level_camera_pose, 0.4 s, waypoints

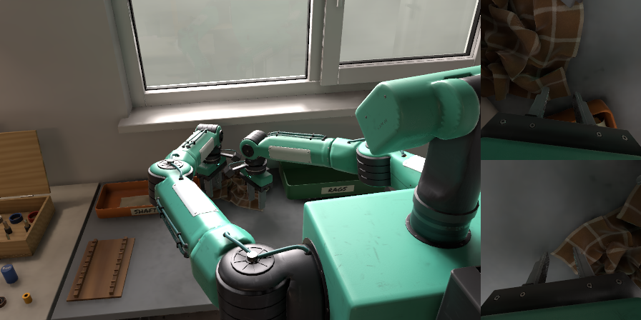R 17 794 1034, 0 100 -1, -58 1 81, 44. L -125 796 1109, 0 100 0, -50 0 -87, 44. Base. Camera 829, -2 52 85, 100 4 0
R504699508500600499442501581044 L469699527500600500450500413044 B500500500

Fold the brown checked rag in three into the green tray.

R505702511 L467702529
